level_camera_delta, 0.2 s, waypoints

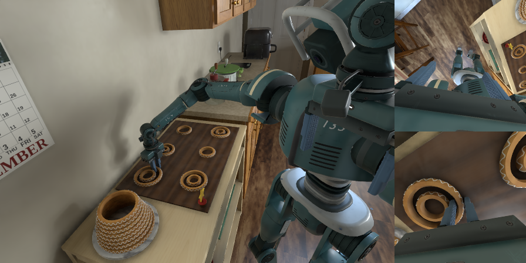R -252 695 809, 0 100 0, 53 0 84, 21. L 211 244 273, 0 100 0, -43 0 90, 110. Base. Camera 715, -4 53 85, 100 7 0

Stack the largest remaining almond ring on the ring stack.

R500501500500500499489 L500500500
